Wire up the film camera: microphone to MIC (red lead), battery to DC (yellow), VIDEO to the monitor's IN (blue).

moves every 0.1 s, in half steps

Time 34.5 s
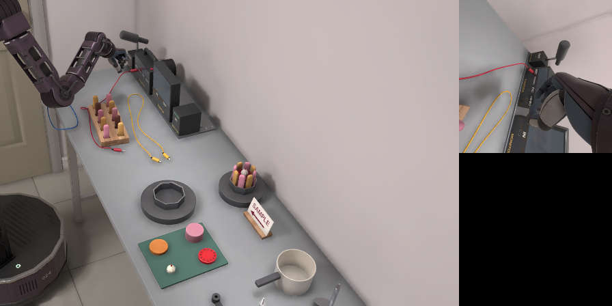C540 R428786699549587491506507600008t514525590i515554591m505536562r492534555l482532549e386766622

R511494418513534514500
R512498416511534513500e481492433
R511500418511536513500e484486431
R514500417511536513500
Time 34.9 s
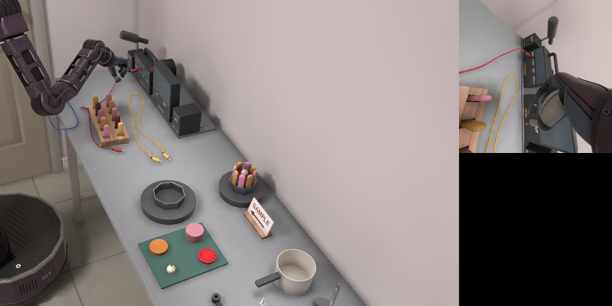C540 R431786682538592488529500596008t514525590i515554591m505536562r492534555l482532549e382765609

R514498417511534513500
R512498416511534513500
R512500416511536513500e472482440
R513504419511536513500e474480441
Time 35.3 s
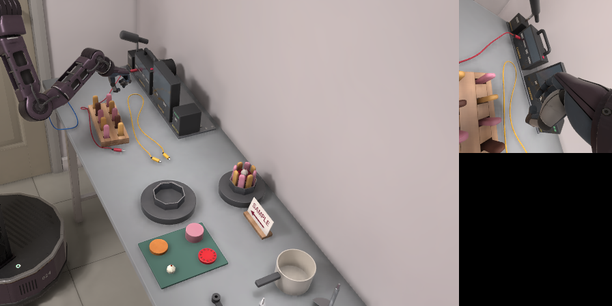C540 R433786665527596489551496586008t514525590i515554591m505536562r492534555l482532549e376763597

R515508420511534513500
R512516421513534514500
R510524424513536514500
R511532427511536513500
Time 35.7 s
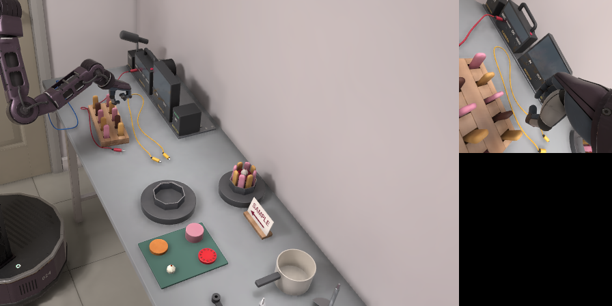C540 R436790649515599493571494570008t514525590i515554591m505536562r492534555l482532549e368761590

R513538428511534513500
R512544430511534513500
R511548431511534513500
R511550431511536513500
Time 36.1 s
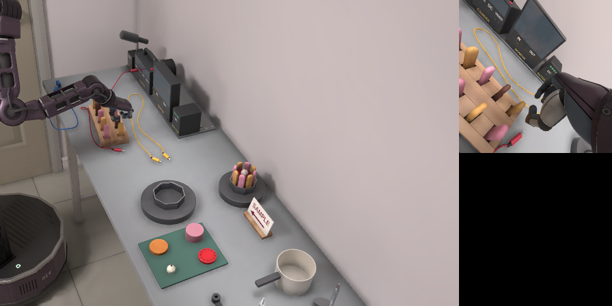C540 R438799635505600499586496551008t514525590i515554591m505536562r492534555l482532549e360762588

R510544438510532512500
R507538447508528511500
R505526464505518507500
R502512483503510504500
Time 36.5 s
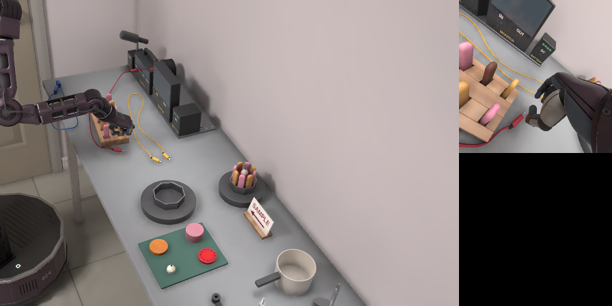C540 R440806625498600505593500536008t514525590i515554591m505536562r492534555l482532549e357763588

hold
R499500502
hold
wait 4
R500500504
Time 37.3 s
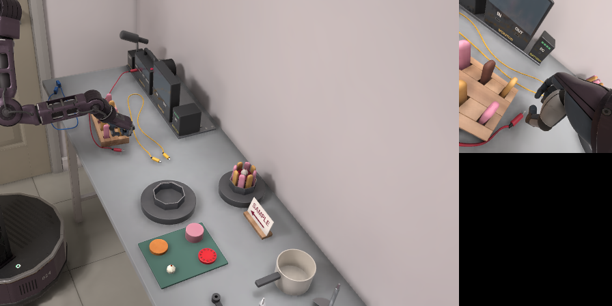C540 R440806624498600505594500535008t514525590i515554591m505536562r492534555l482532549e357763589

R501500507
hold
hold
hold
R491516504
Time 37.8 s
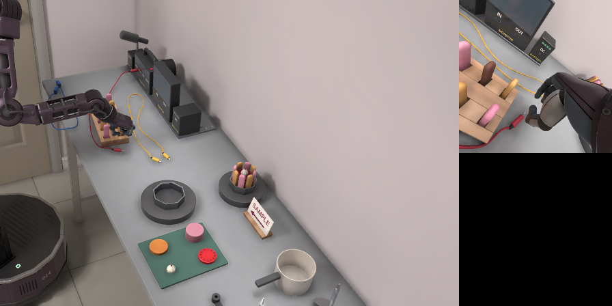C540 R440806625498600505594500535008t514525590i515554591m505536562r492534555l482532549e357763589

R483534507
R477548509
R479550509501498498500
R485554508
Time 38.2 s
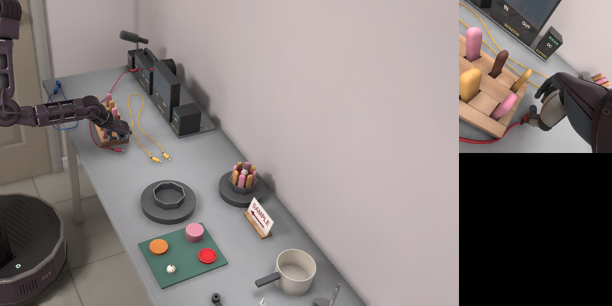C540 R436814626498600505593500536008t514525590i515554591m505536562r492534555l482532549e354765591

R493552501500502500500
R503540486500512500500
R510522467500520500500
R512508456500526500500
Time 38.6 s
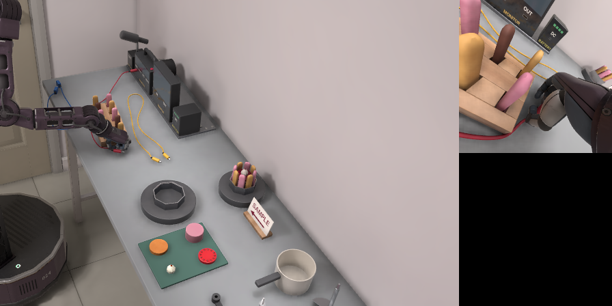C540 R436822623499600505596500529008t514525590i515554591m505536562r492534555l482532549e352767594

R511500458500526500500t500501500
R508498472498518499500
R504500488498508499500t500501500
hold
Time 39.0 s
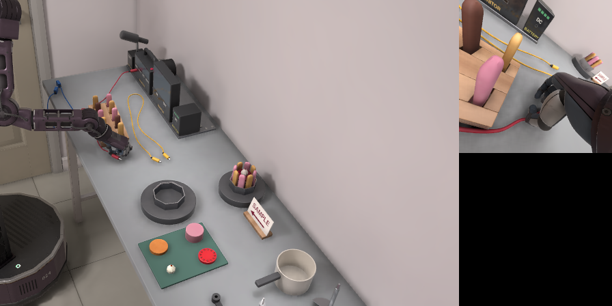C540 R438823617499600505599500517007t515525590i515554591m505536562r492534555l482532549e351768595

Rt500501500
hold
hold
R499472506498498499500t499494501i499505500
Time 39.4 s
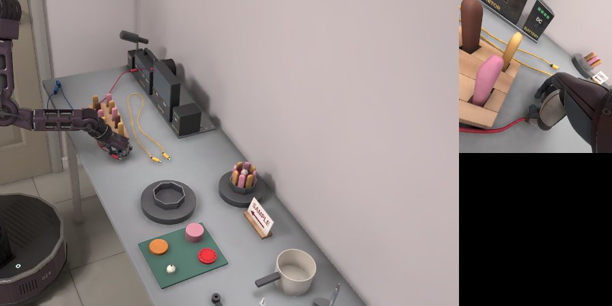C540 R438823617499600505599500517007t515525590i515554591m505536562r492534555l482532549e351768595

R496446507495494497500t499493501
R495446506487486491500t499494500
R494468503481478485500t500498499
R494482503477474483500
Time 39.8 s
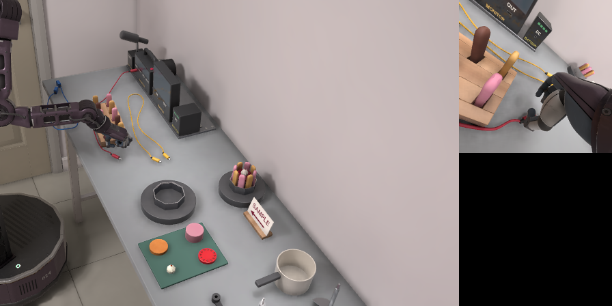C540 R438814618505600497597496525016t514519591i514559591m505536562r492534555l482532549e350766592

R492486503475474483500t500501500
R493486501475474483500
R491486500474474484500
R493486501474474484500
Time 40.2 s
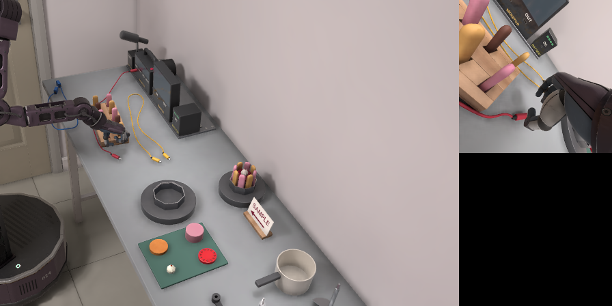C540 R437811617518597483589491544015t514520591i514559591m505536562r492534555l482532549e347764588

R493488501477474483500
R493488501477472483500
R494488499475472483500
R492488498475474483500
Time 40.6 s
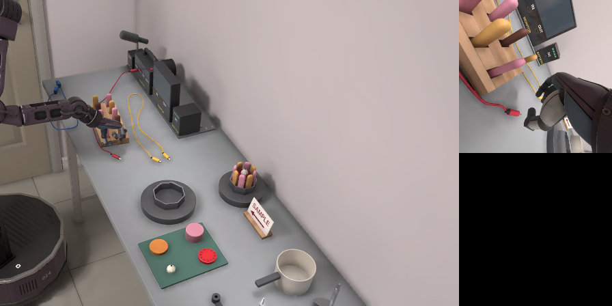C540 R436808616533590472578490561015t514520591i514559591m505536562r492534555l482532549e345761584

R491488500475474483500
R491488500475474483500
R494488499475474483500
R494488499475474483500
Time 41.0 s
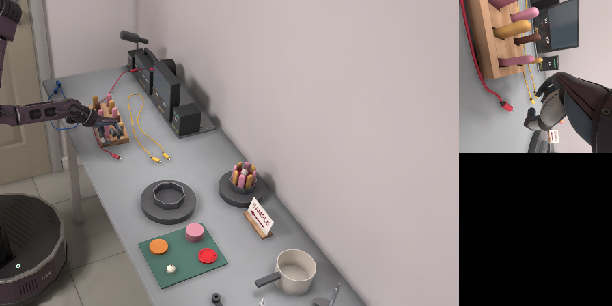C540 R435806615550579465565493576015t514520591i514559591m505536562r492534555l482532549e342758581

R492490498476474485500
R494490499480478487500
R496492500483482489500
R497496501490490493500
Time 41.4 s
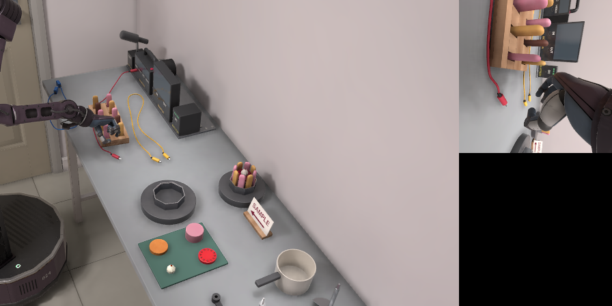C540 R434803614563569463552499585015t514520591i514559591m505536562r492534555l482532549e341754578

hold
R499500502498500499500
hold
hold
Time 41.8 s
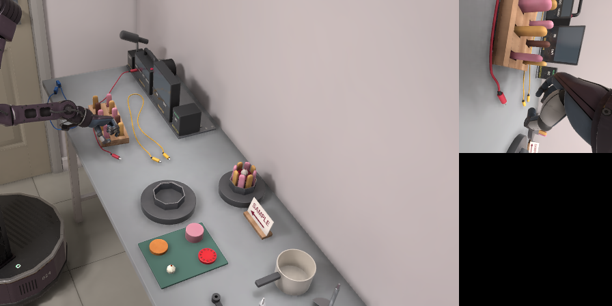C540 R434803614564567462550500586015t514520591i514559591m505536562r492534555l482532549e341754578

R502520501500498500500t500502500i500499500
R504542497500496500500t500503499i500497499
R507562495500496500500t500503500i500497500
R507570495500496500500t500502499i500498499
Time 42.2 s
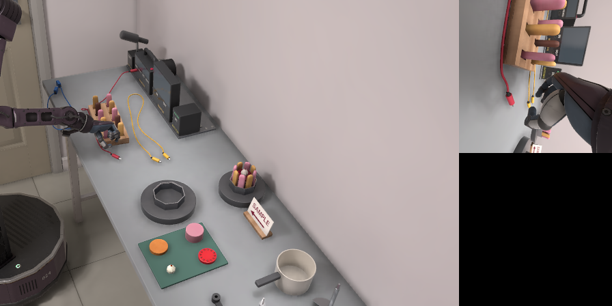C540 R435810613565567464549500587012t514522590i514557591m505536562r492534555l482532549e342756579

R505564498t500501500i500499500
R502548501i500498499
R499532502t500499500i500501500
R499522502t500501500i500498500l500501500
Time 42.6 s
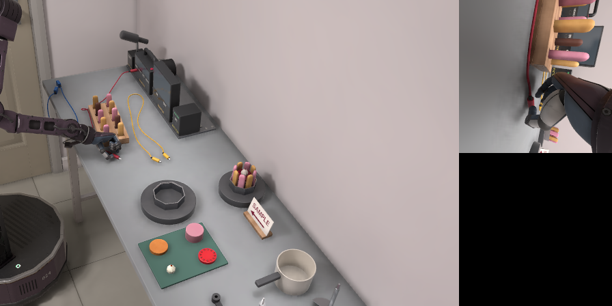C540 R436821613565567465548500588010t514523590i515555591m505536562r492534555l482532549e343760584

R500512504t500504500i500496501
R502504505
Rt501504500i500496500
Ri501495500
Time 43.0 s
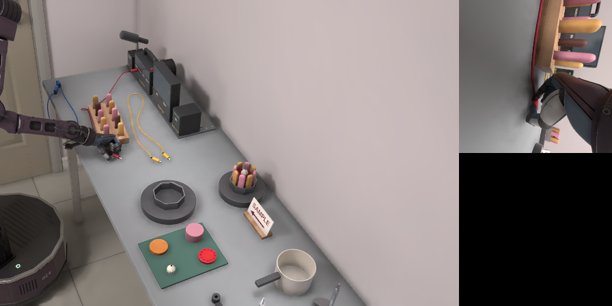C540 R436822613566567465548500588005t514527590i515553592m505536562r492534555l482533549e343761585

Ri501495500
Rt501501500
Rt500498500i500499500
Rt500501499i500497498m500500499r500500499
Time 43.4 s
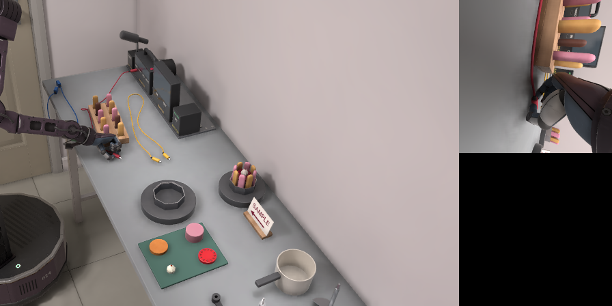C540 R436822614566567465548500588003t514527590i515550592m505536562r492534555l482533549e344761585

Rt501504498i501495497m500500497r500500497l501500498
R496486500t501507497i501492496
R489456499500498500500t501508496m500500497
R475426496500492500500t501508497m500500497r500500498l500500498
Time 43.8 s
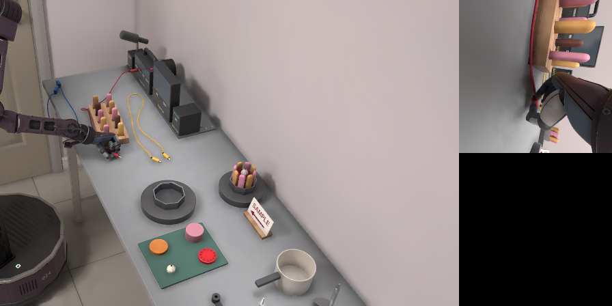C540 R436819613565567465547500588002t515528590i515549591m505536559r492534553l482533548e343759583

R453412491498486499500t501505498i501495498r500500498
R434416506498482499500t501504499i501496499m500500497r500500498l500500498
R423430534500478500500t500505498i501495498r500500498l501501498
R425452567500476500500t500506497i501494497m500500498r500500498
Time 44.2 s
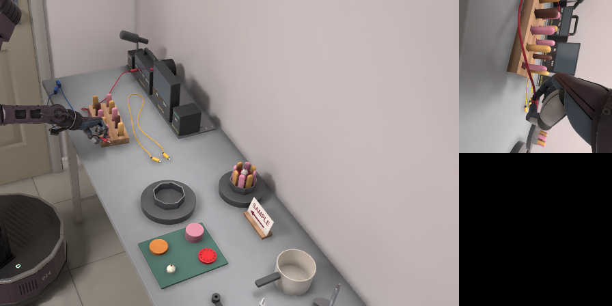C540 R424803615569567472537500593002t515528590i516549592m505537556r492534551l482533545e335746571

R431474588500478500500t500507497i501493496m500500498r500500498l500501498
R438490601500480500500t501508496i502492495r500501498
R442498607500480500500t501507497i502493496m500501498
R443502605500480500500t501506498i501494497l500501499e482536538
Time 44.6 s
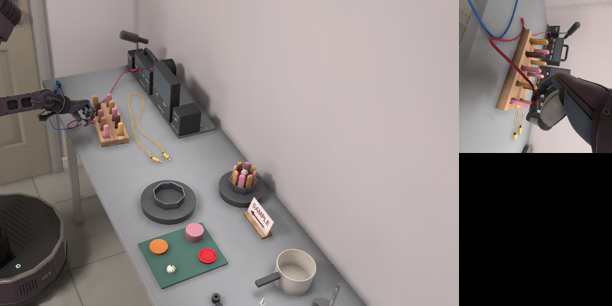C540 R411799634573567483523500597002t514528590i517549591m505537554r492535548l482534544e330748574

R443502605500480500500t500503499i499496498r499501499
R443502605502480501500t501504499
R444500606502480501500
R444502606500482500500t501505498i501495498r500501499e503540542
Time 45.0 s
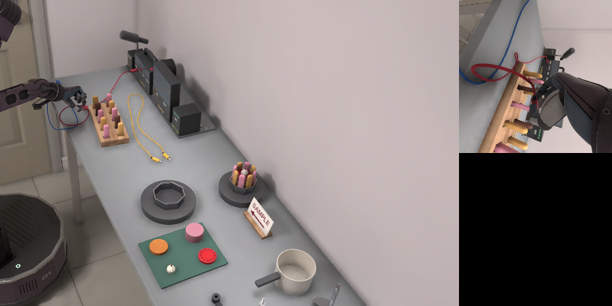C540 R400800655574567493510500600003t515528590i515549592m505538553r491535547l482535543e327756583

R444502606500482500500t501506497i501494497e522538536
R450502609500480500500t500505498i501495498e548540534
R458504611501478503500i501494497e571542537
R475508613499478502500t500507497e583546553
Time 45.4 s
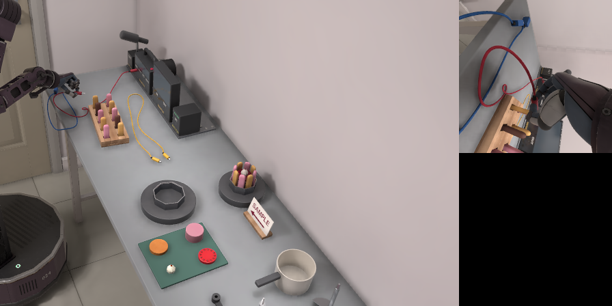C540 R390800676575567502497500600003t514528590i515548592m505538553r491536547l482535543e334764591

R493510616500478500500i501493496e582546568
R514512616500480500500t502509496i502492495
R530514615502480501500i502491495
R542516610501480503500t502510496i502490495
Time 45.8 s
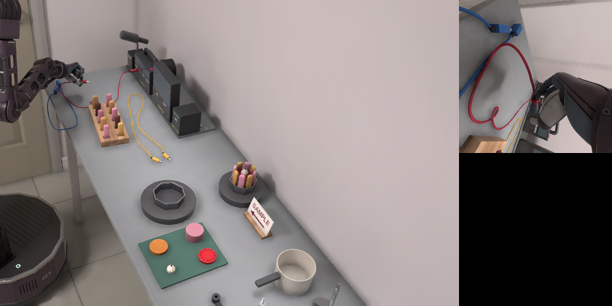C540 R391802699574566513483500599003t515528590i516548592m505538553r491536547l482535543e350773607

R548516606501480503500
R551516606500480500500
R551516606500480500500
R548518606500480500500
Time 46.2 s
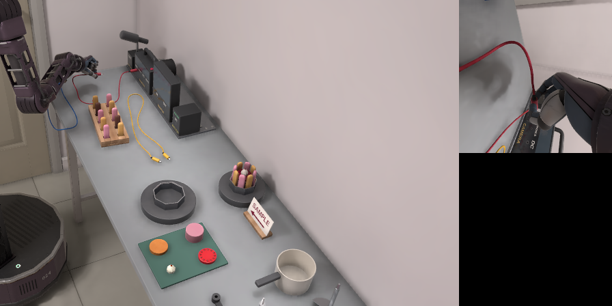C540 R401806721572566522470501595003t515528591i516548592m505538553r491536547l482535543e367774624

R548518606501480503500
R550518607501480503500
R551516606501480503500
R546514598502482501500
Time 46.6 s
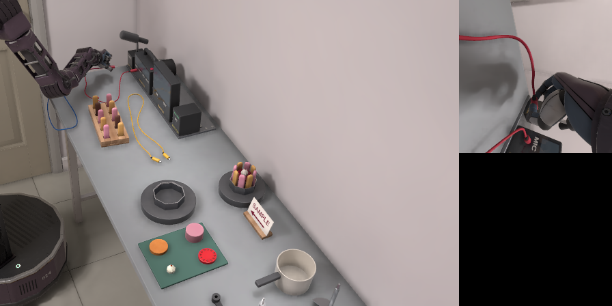C540 R411810743567567531457501590003t515528591i516548592m505538553r491536547l482535543e381768644

R538512583502484501500
R526508559502488501500
R513502527
hold
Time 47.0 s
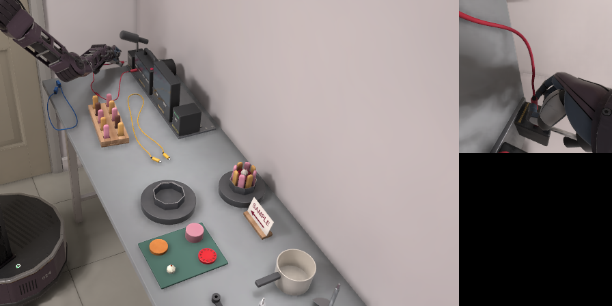C540 R417812755565567537450500587002t515528591i516548592m505538553r491536547l482535543e388761658

R496498498500500500500t500507497i501493496
Rt500505498i501495497
hold
Rr500500501
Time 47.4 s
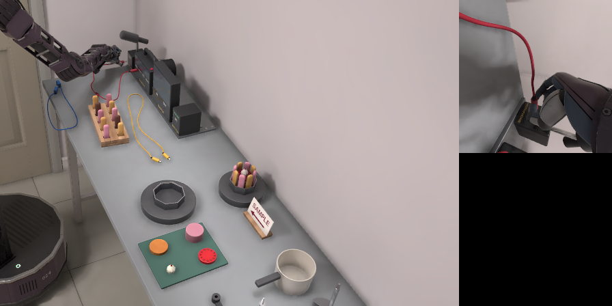C540 R417811755565567537450500587003t515528591i516548592m505538553r491536547l482535543e388761658

Rm500500501
hold
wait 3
R496498498
hold
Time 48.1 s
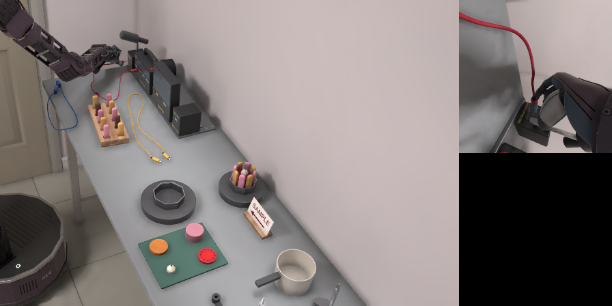C540 R417811755564567537450500587003t515528591i516548592m505538554r492536548l482535543e388761658

hold
R498500499
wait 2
R505498503499496502500
R517496507498494504500
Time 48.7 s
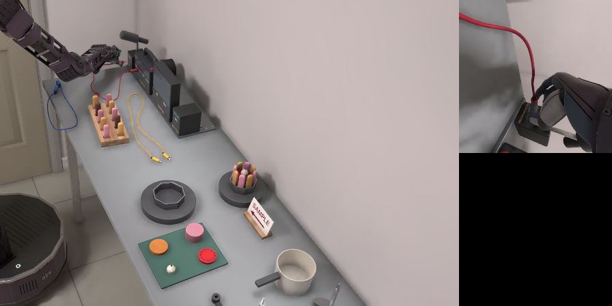C540 R417812755564567537450500586003t515528591i516548592m505538554r492536548l482535543e389760658

R520496506498496504500
R515498506
R508500506
R510496507
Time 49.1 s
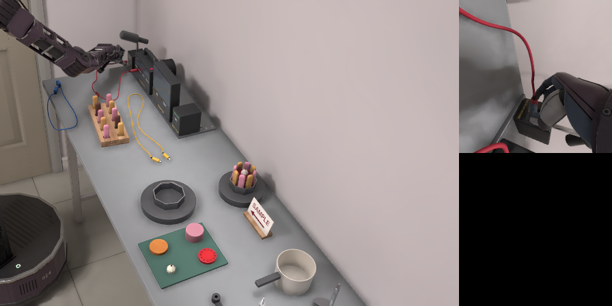C540 R420811756562569538448500585003t515528591i516548592m505538554r492536548l482535543e393756660

R509498505t501506497
Rt501507497i501494497m500500499r500500499
Rt501508496i501493496
Rt501509496i501492496
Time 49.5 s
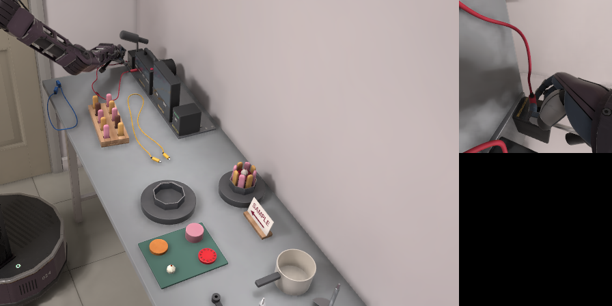C540 R422811757562569538448500585002t516528590i517548591m505538553r492536547l482535543e393755661

Ri501491495
R499498502t501510495
hold
R502496501
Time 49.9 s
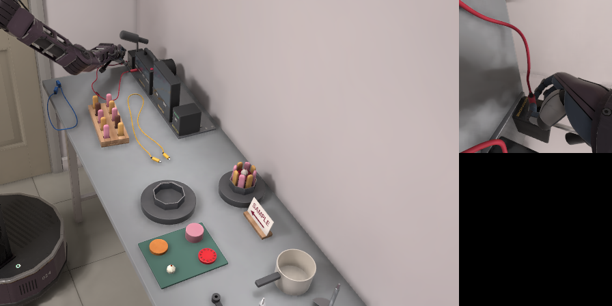C540 R422811757562569538448500585002t516528590i518548592m505538553r492536547l482535543e393755661

R505496503
R507498504
R509500505
R509500505
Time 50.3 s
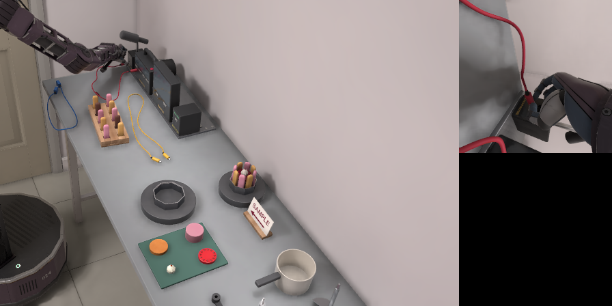C540 R423811757562569538448500585002t516528590i518548592m505538553r492536547l482535543e394754662

R507498504t500508496
R504498502t501509496i500490494
Ri499491495
Rt501505498i498494497
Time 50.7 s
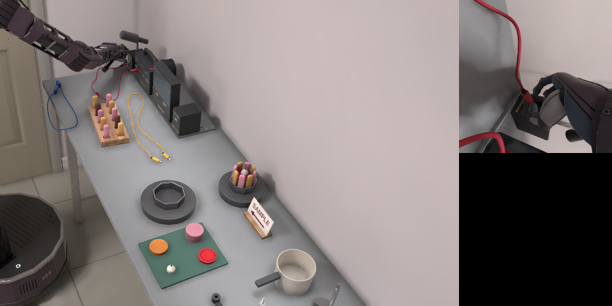C540 R424811758562569538448500585002t515528590i519548592m505538553r492536547l482535543e395753664

Rt501504498i497495497
Rt500503499i500497499
Rt499498502i500502502m500500502r500499502l500499502
R497498501t499502502i500499502m500499510r500498508l500497507
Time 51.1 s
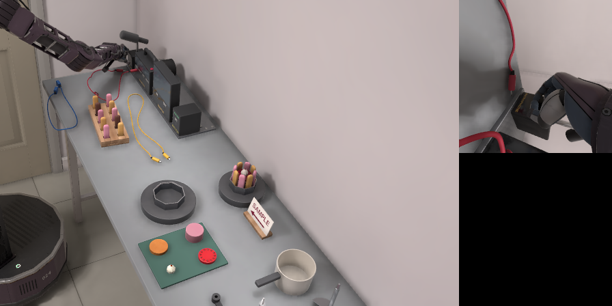C540 R425811758562569538448500585000t515533589i516543590m505537553r492536547l482535543e395753664

Rr500498508
Rt500504501
Rt500501500
Rt500503498i500497498m500501500
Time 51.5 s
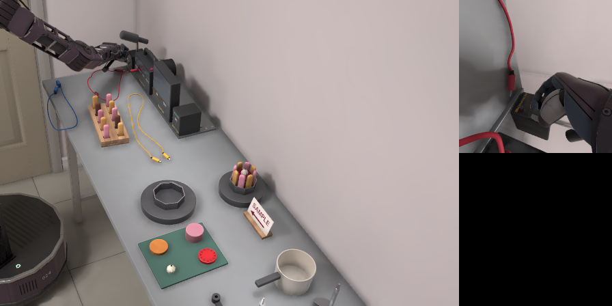C540 R425811758562569538448500585000t515534591i516544592m505536562r492534555l482532550e395752664

R488496496500506500500t500499499i500500499m500500499
R481494492500516500500t500492500i499508500
R475492487501526498500t499487501i498514500m500500501
R473492483502532496500t499488501i498514500m500500501
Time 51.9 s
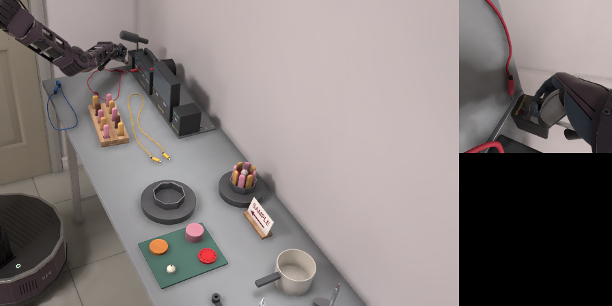C540 R422810757565569532456500590003t514528591i515550592m505536562r492534555l482532550e389759661

R472492481500534496500t500492501
R473490479499536497500t500497499
R473490479499536497500t500499499
R472490481499536497500e442522503
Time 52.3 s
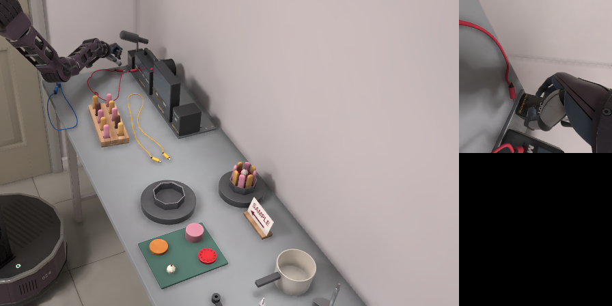C540 R417808752572568516479500598015t514520590i514559591m505537563r492534555l482532550e374767660

R473492486499530497500e460512504
R481492490502524496500e473506504
R487496495501514498500e486504502
R493498496
